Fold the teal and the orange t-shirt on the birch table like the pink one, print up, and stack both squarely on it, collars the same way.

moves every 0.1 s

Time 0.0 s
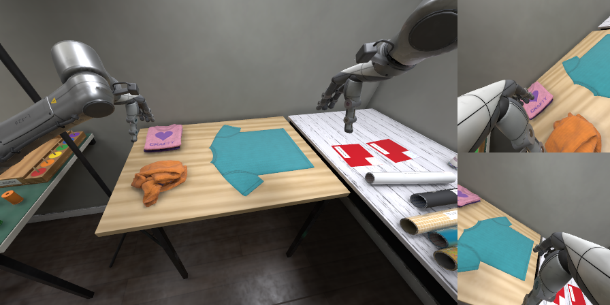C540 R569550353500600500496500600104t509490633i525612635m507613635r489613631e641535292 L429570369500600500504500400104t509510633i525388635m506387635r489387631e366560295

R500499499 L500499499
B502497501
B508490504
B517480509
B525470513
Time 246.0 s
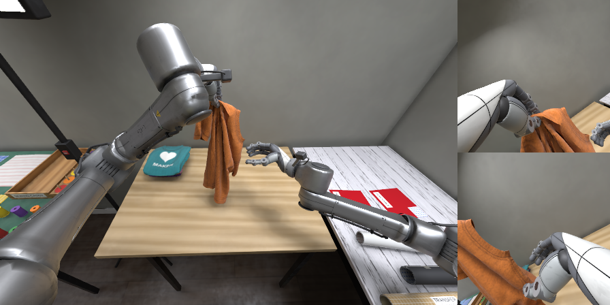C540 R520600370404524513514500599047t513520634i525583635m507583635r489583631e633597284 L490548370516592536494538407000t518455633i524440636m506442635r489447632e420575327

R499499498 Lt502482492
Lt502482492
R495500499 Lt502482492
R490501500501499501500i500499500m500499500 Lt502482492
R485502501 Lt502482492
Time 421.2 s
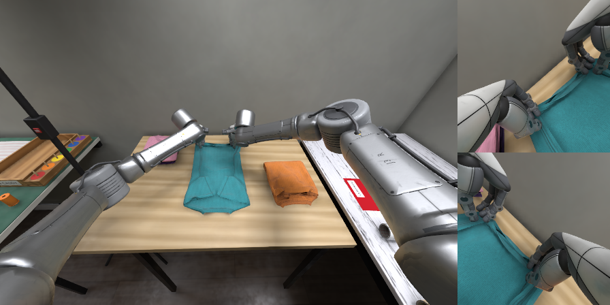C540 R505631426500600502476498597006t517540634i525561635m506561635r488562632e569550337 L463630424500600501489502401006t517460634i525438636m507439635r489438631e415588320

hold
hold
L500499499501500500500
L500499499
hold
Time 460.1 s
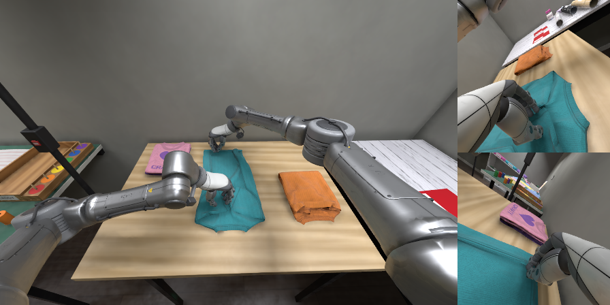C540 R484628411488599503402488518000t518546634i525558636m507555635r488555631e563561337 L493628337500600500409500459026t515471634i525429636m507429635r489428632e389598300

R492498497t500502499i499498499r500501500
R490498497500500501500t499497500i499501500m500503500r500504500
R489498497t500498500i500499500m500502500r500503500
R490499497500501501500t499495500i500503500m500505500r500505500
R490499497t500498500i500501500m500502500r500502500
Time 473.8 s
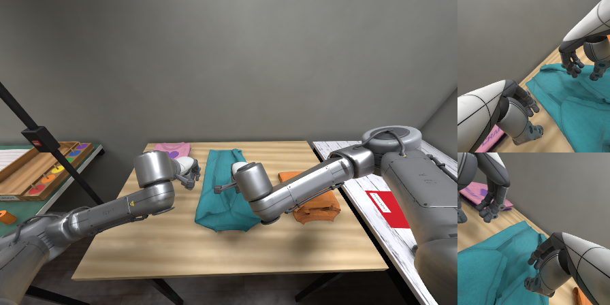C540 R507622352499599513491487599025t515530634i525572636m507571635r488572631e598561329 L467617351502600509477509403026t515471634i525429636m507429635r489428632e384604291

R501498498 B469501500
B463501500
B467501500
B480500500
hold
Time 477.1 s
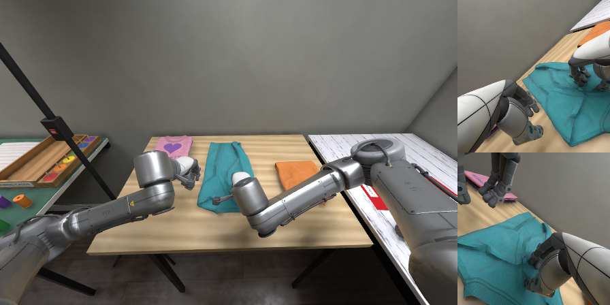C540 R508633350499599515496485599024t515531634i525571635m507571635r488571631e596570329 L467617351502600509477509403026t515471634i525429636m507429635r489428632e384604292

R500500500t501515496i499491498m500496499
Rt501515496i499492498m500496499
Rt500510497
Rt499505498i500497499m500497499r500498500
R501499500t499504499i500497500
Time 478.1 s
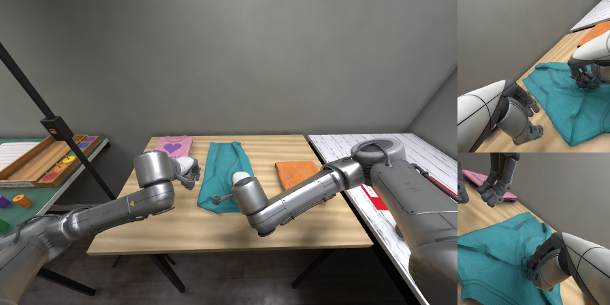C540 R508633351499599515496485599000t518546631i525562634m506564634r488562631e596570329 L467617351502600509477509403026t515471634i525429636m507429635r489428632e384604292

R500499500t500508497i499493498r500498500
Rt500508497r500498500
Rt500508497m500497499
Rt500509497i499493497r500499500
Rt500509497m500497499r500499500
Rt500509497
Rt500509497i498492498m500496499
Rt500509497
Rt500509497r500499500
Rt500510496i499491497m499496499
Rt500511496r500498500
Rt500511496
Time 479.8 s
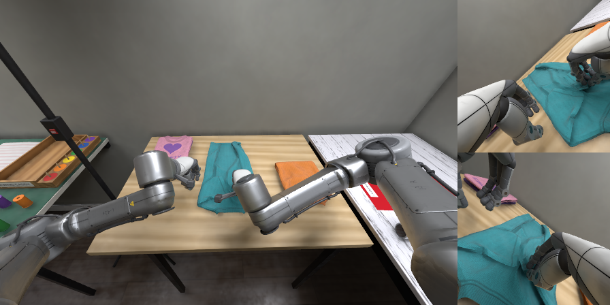C540 R509629351499599515494485599000t518545633i525561635m506561635r489556631e598567329 L467617351502600509477509403026t515471634i525429636m507429635r489428632e384604292

R503489498499498500500t501512496
R502489498500498500500t501512495i498490496m500496498r500499500
R503491499t501512495m500495498e504490500
R502495499t501512495
R500498499499500500500t501512495
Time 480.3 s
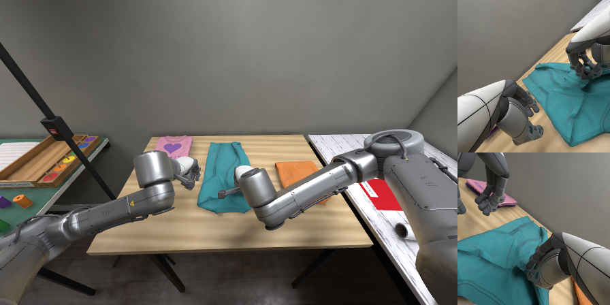C540 R510625350499599514492485599000t518546633i525560635m507560635r489555631e600563328 L467617351502600509477509403026t515471634i525429636m507429635r489428632e384604292

Rt501512495
Rt501512495
Rt501512495
Rt501512496
Rt501512496
Rt501512496
Rt501512495
Rt501512495
R502498499500499501500t501512495 L502499499500499500500
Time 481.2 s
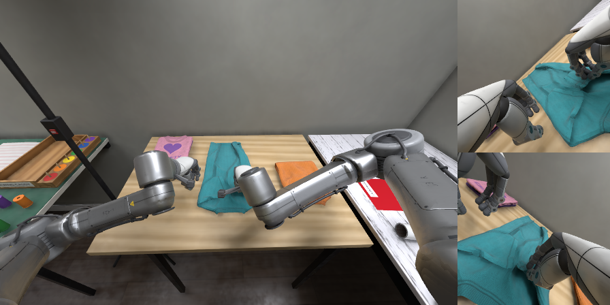C540 R510625350499599514491486599000t518546633i525560635m507560634r489555631e600563328 L467617351502600509477509403026t515471634i525429636m507429635r489428632e384604292

R504495499500498503500t501512495 L506500498500498500500
R506493499499498504500t501512495 L509500498501497500500
R508493500499498504500t501512496 L510500498501497500500
R508494500498498505500t501512496 L510500498501497500500
R508493499498498506500t501512495 L512501498501497500500
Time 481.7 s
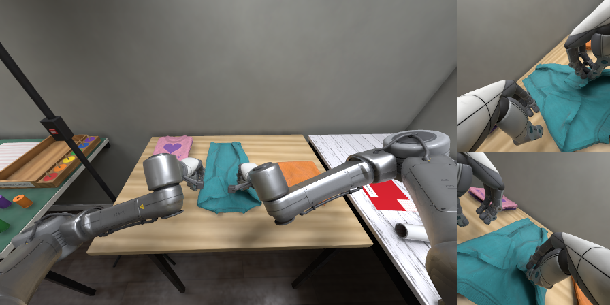C540 R513622351490599511488488599000t518546633i525560635m507560634r489555631e608561325 L471618350502599510483510402026t515471634i525429636m507429635r489428632e389606294

R509492500498497506500t501512495 L512501498501496500500
R511492500498497507500t501512495 L514501498501495500500
R512493500498497507500t501512495 L515502499501495500500
R512493500498497508500t501512495 L517503499501495500500
R513494500498496508500t501512495 L519504498501495500500
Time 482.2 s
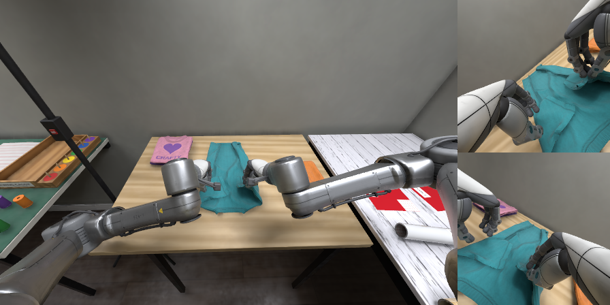C540 R518618351476597506484490598000t518546633i525560635m507559634r489555631e621558316 L480619350501599512492512401026t515471634i525429636m507429635r489428632e399610298

R514495500498496508500t501512495 L520504497501494500500
R514496500497496509500t501512495e524492477 L520505498502494500500
R515498500497496509500t501513495e523493476 L520506498502495500500
R515500500497497509500t501513495e520496477 L517507499501495500500
R514500500497497508500t501513495 L513507499501494500500
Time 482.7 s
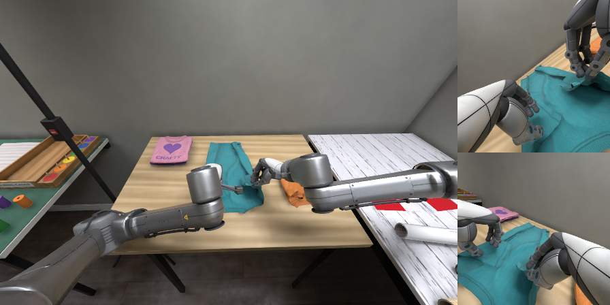C540 R526617351461592498478493597000t518546633i525560635m507559634r489555631e633555303 L490623350499599514503514401026t515471634i525429636m507429635r489428632e412615302

R514500501497497508500t501512495 L510507498501494500500
R514500501497497507500t501512495 L506507499501495500500
R513500501498497507500t501513495 L503508499501497500500e503502500
R512499500498497506500t501513495 L500509499
R511499500498497505500t501513495 L499509499
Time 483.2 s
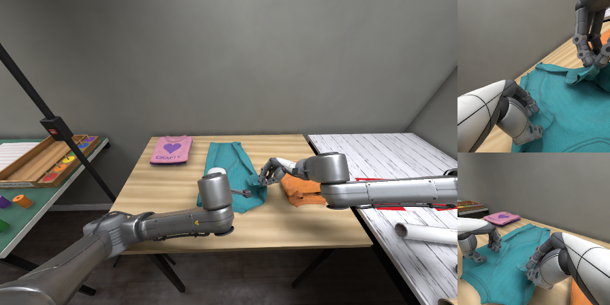C540 R533617352450586491473494596000t518546633i525560635m507559634r489555631e641552293 L492628350498599516509516402026t515471634i525429636m507429635r489428632e416617302

R510500501498498505500t501512495 L500509499
R509500500498498505500t501512495 L500509499
R509500500499498505500t501513495 L499509499
R506499500499499503500t501513495 L499507499
Rt501513495
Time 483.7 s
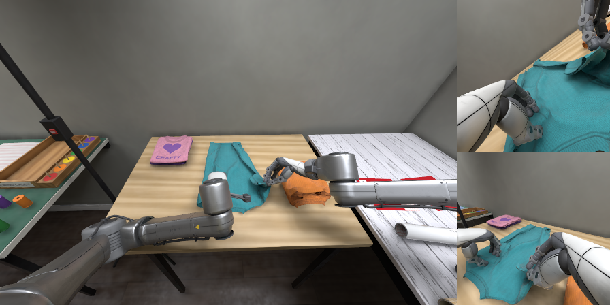C540 R537617352444582487471495595000t518546633i525560635m507559634r489555631e643551289 L493632350498599516509516402026t515471634i525429636m507429635r489428632e415619300

R500499499500500500500t501512495
Rt501512495
Rt501513495
Rt501513495
Rt501513495
R498499499t501512495 L498500499
R497499499t501512495
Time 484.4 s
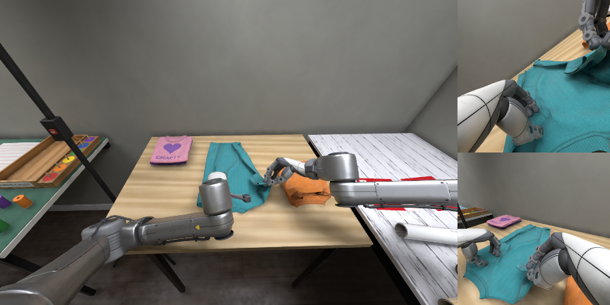C540 R537617352444582487471495595000t518546633i525560635m507559634r489555631e644550289 L493632350498599516509516402026t515471634i525429636m507429635r489428632e415619299

Rt501513495
Rt501513495
Rt501513495
Rt501513495 Lt500498500i500502500m500502500r500502500
Rt501513495 L499499500t500496499i500503499m500501499r500505500
Rt501512495 Lt501489497i500506498m500503499r500506500
Rt501512495 Lt501484496i499509498m500504499
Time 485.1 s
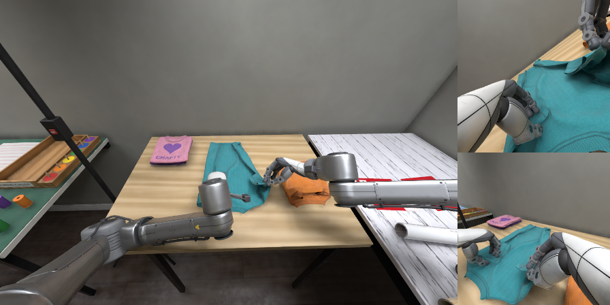C540 R537617352444582487471495595000t518546633i525560635m507559634r489555631e643551289 L492632350498599515509516402021t516468634i525431635m506430635r489431632e415619299

Rt501513495 Lt501486496i499507498
Rt501513495 Lt500492498m500503500r500502500
Rt501513495 L499500500t499496499i500503500m500503500r500503500
Rt501512495 Lt499496499
Rt501512495 Lt499495499i500504499m500503499r500503500
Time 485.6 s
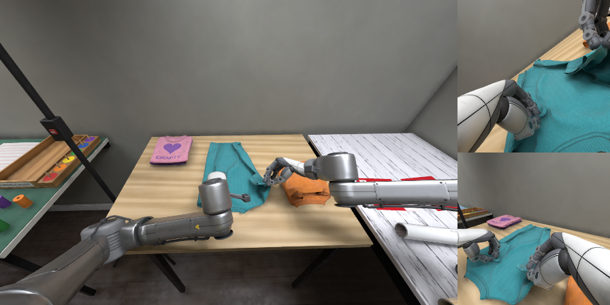C540 R537617352444582487471495595000t518546633i525560635m507559634r489555631e643551289 L492633351498599516509516402000t518454631i524439634m506437634r489437632e415619299

Rt501513495 Lt499494498i500505498m500503499
Rt501513495 Lt499494498r500502500
Rt501513495 L500500500t499494498i499506498m500502500r500502500
Rt501513495 Lt500494498
Rt501513495 L499499500t500494498
Rt501512495 L499499500t500494498m500502500r500501500
Rt501512495 Lt500494498
Rt501513495 Lt500493497i499507498
Rt501513495 Lt500493498r500501500
Rt501513495 Lt500493498m500502499
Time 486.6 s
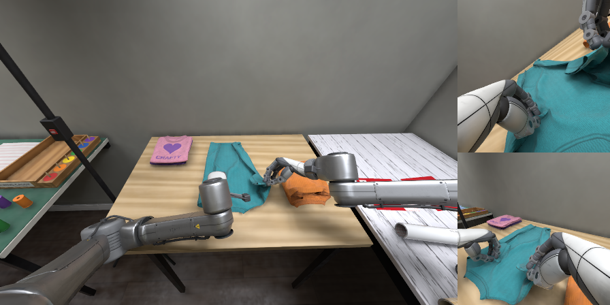C540 R537617352444582487471495595000t518546633i525560635m507559634r489555631e643551289 L492633351498599516509516402000t518453631i524438634m507439634r489442632e415619299

Rt501512495 Lt500492497i499508498
Rt501512495 Lt500492497m500503499r500501500
Rt501513495 Lt500492497
Rt501513495 Lt500491497i499508497r500501500
Rt501513495 Lt500491497
Rt501513495 Lt500491497r500501500
Rt501513495 Lt500491496i499509497m499503499
Rt501512495 Lt500491496
Rt501512495 Lt500491496m500503499
Rt501513495 Lt500490496
Rt501513495 L500496499t500490496
Rt501513495 L501493499t500490496
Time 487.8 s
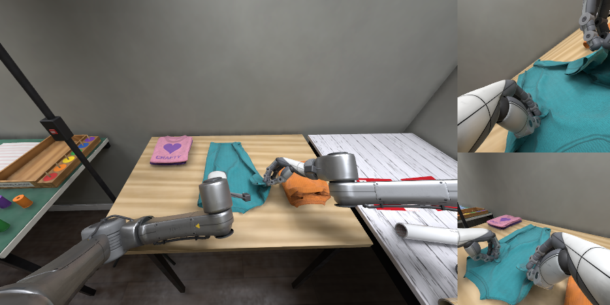C540 R537617352444582487471495595000t518546633i525560635m507559634r489555631e643551289 L493632351498599516509516402000t518454632i525440635m507441634r489443632e415618300

Rt501512495 L502490498t500490496
Rt501513495 L502488498499500500500t500490496
Rt501513495 L502489498t500490496
Rt501513495 L502491498499500500500t500490496e503495506
Rt501513495 Lt500490496
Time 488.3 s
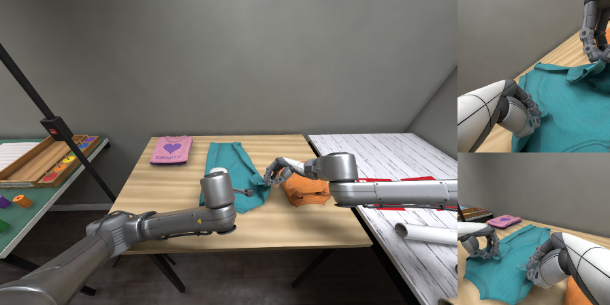C540 R537617352444582487471495595000t518546633i525560635m507559634r489555631e643551289 L494627350499599514509514401000t518454632i525440635m507441634r489443632e418617302

Rt501512495 L500498499t500490496
Rt501512495 L499499499t500490496
Rt501513495 Lt500490496
Rt501513495 Lt500490496
Rt501513495 Lt500490496
Rt501512495 L501497499500501500500t500490496
Rt501513495 L503495499499503500500t500490496
Rt501513495 L505494500498504500500t500490496
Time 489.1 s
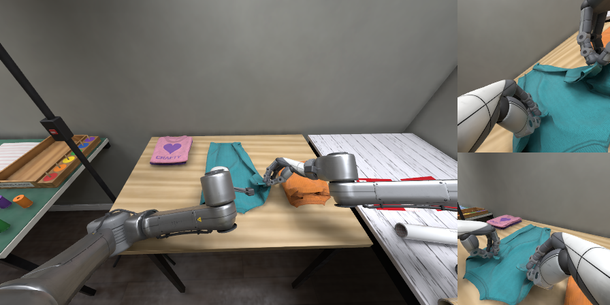C540 R537617352444582487471495595000t518546633i525560635m507559634r489555631e643551289 L495626350499599513506513401000t518454632i525440635m507441634r489443632e418616303

Rt501513495 L505494500498504499500t500490496
Rt501513495 L506495499498504499500t500490496
Rt501512495 L508496499497505500500t500490496
Rt501512495 L509497499497506500500t500490496
Rt501513495 L510498499497506500500t500490496
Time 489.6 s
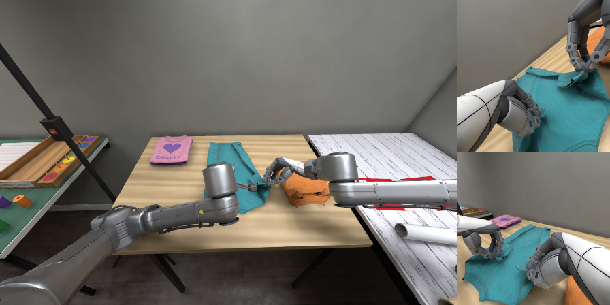C540 R537617352444582487471495595000t518546633i525560635m507559634r489555631e643551289 L500624350500600508496507400000t518454632i525440635m507441634r489443632e420614305

Rt501513495 L510498499497506500500t500490496
Rt501513495 L511500499498507500500t500490496
Rt501512495 L511504499498506500500t500490496
Rt501512495 L510507499497505500500t500490496
Rt501513495 L510508499498505500500t500490496
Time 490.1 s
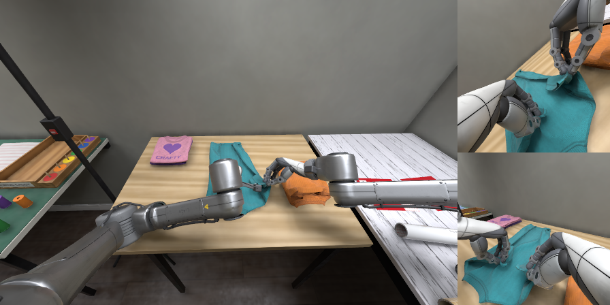C540 R537617352444582487471495595000t518546633i525560635m507559634r489555631e643551289 L506626350500600502485502401000t518454632i525440635m507441634r489443632e423613307

Rt501513495 L509509499499505500500t500490496
Rt501513495 L508509499499504499500t500490496e500499501
Rt501512495 L506508499498503499500t500490496
Rt501513495 L503505499499502500500t500490496
Rt501513495 Lt500490496
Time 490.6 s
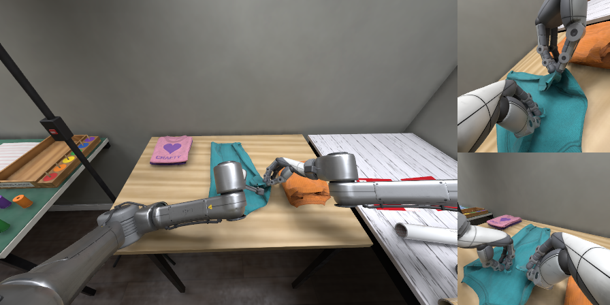C540 R537617352444582487471495595000t518546633i525560635m507559634r489555631e643551289 L510631350500600500480500402000t518454632i525440635m507441634r489443632e424613307

Rt501513495 Lt500490496
Rt501513495 Lt500490496
Rt501512495 Lt500490496
Rt501512495 Lt500490496
Rt501513495 Lt500490497i498508497
Rt501513495 L499499498t500494498i498506498m500501499r500499500
Rt501513495 L500498497t499503501i499501500m500498501r500495500
Rt501512495 L500498496t498509502i500496500m500495501r500492500
Rt501512495 L499499496i500497500m500497501r500495500
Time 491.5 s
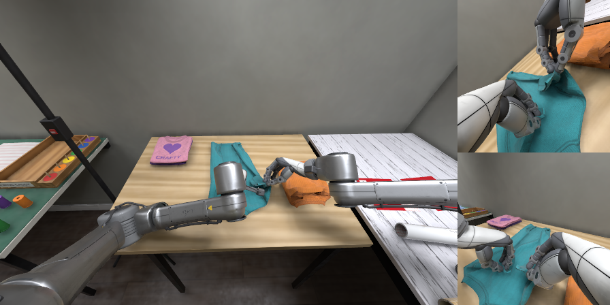C540 R537617352444582487471495595000t518546633i525560635m507559634r489555631e643551289 L510630349500600500480500402002t517457633i524439635m507438635r489439631e424614307

Rt501513495 L499499496t498509501i501494500m500495500r500494500
Rt501513495 L499498496t499503500i500498500m500498500r500498500
Rt501513495 L499498496t499504500i500496500m500496500r500496500
Rt501513495 L499498496t499505500i500495500m500495500r500495500
Rt501513495 L498492495500501500500m500495500r500495500
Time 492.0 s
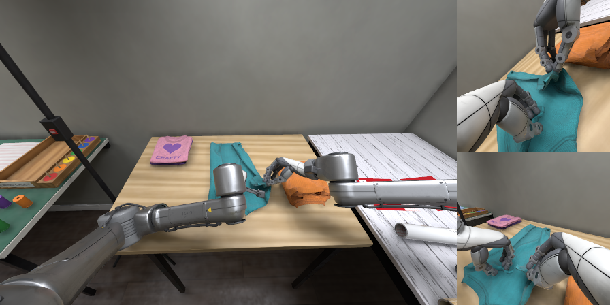C540 R537617352444582487471495595000t518546633i525560635m507559634r489555631e643551289 L510630348500600500480500402018t516466634i525432635m507432635r489432631e424614307

Rt501512495 L497484495500502500500t500501500i500499500m500499500r500499500
Rt501512495 L496482495500502500500t500501500i500499500m500499500r500499500
Rt501513495 L495483495500502500500t500501500m500499500r500499500
Rt501513495 L493484497
R499498499t501513495 L490487499500501500500t500501500i500499500m500499500r500499500
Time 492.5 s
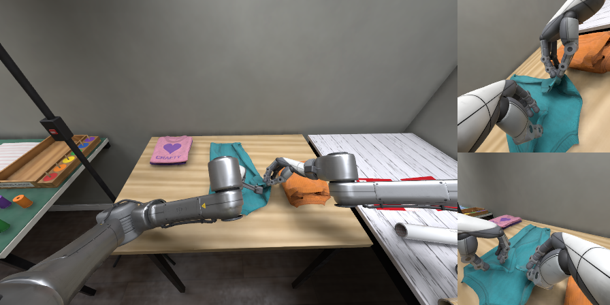C540 R537617352444582487471495595000t518546633i525560635m507559634r489555631e643551289 L508622346500600500476500403024t515469634i525429635m507429635r489429632e424612309

R496497498501501498500t501512495 L487488501500501500500t500501500
R493496498501502495500t501512495 L483488502500501500500
R490496498501502494500t501513495 L478488504500501500500
R489496497502502494500t501513495 L474489505500501500500t500501500m500499500r500499500e477491499
R487495497502502493500t501513495 L470489507500501500500
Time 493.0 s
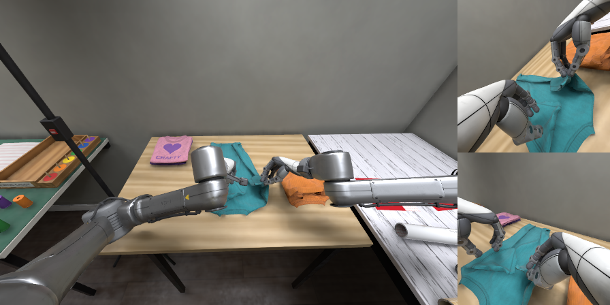C540 R534616352449586490473495596000t518546633i525560635m507559634r489555631e641551292 L499616347500600500475500403025t515470634i525429635m507429635r489428632e415608309

R486495497502502492500t501513495 L467489509500501500500i500499500
R484496497502503491500t501513495 L464490511500501500500
R482496497502503491500t501513495e483499524 L464491512500502500500
R479497497503503490500t501513495e477499530 L464492513
R477499497503504489500t501513495 L465493513500501500500t500501500m500499500r500499500
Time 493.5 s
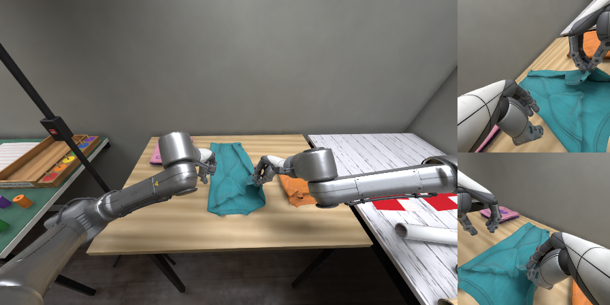C540 R525615351465593497478495597000t518546633i525560635m507559634r489555631e633551304 L479611354500600500472500404027t515471634i525428635m507428635r489427632e398604304

R475500496502504489500t501512495 L469494513
R473501496502504490500t501512495 L473495514
R472501497503505490500t501513495 L475495515
R472503497503505489500t501513495e455502535 L477495515i500499500
R473504497503504490500t501512495e454501531 L479496516
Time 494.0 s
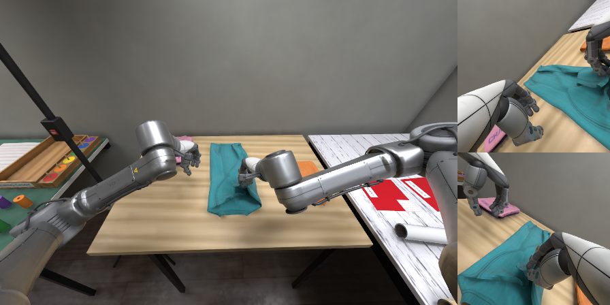C540 R512616350483599504485494599000t518546633i525560635m507559634r489555631e612553322 L464608362500600500471500404028t515471634i525427635m507427635r489426632e388600300

R474504497502503491500t501512495e455502526 L481496516
R477507497502503493500t501512495e461506520 L484496516
R480511498502503495500t501512495e467509515 L485497515t500501500
R483512498501502497500t501512495e473511510 L487497514
R485514498501501497500t501512495e476510508 L488498514
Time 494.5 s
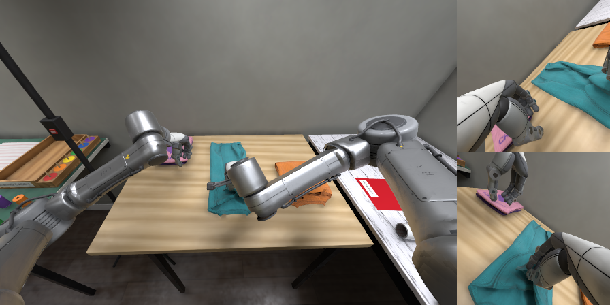C540 R501621349495600507490492599000t518546633i525560635m507559634r489555631e593557332 L455607371500600500471500404029t515472634i525427635m507427635r489426632e384596298

R486514498501501497500t501513495 L489499513
R488512498501501498500t501513495 L490499512
R493507499501501499500t501512495 L494498507
Rt501512495
R501499499500500500500t501512495
